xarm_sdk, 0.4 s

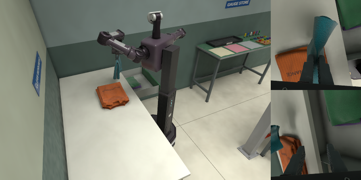R 349 -172 943, 41 62 -67, -38 -55 -74, 40. L 460 115 1134, 20 -1 -98, -70 -70 -13, 8. Base. Camera -760 1191 1921, 54 -59 -60, -76 -66 -3
right.set_servo_cartesian([349.3, -171.8, 943.0, -132.1, 0.4, -34.1])
right.set_gripper_position(309)
left.set_servo_cartesian([460.3, 115.2, 1133.5, -172.2, -8.6, -46.4])
left.set_gripper_position(60)
base.move(0.0, 0.0, 0.0)

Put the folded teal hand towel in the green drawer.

right.set_servo_cartesian([348.8, -171.0, 943.4, -132.1, 0.3, -34.2])
left.set_servo_cartesian([459.5, 115.7, 1134.0, -172.1, -8.7, -46.6])
left.set_gripper_position(39)
base.move(47.0, -68.1, -11.4)
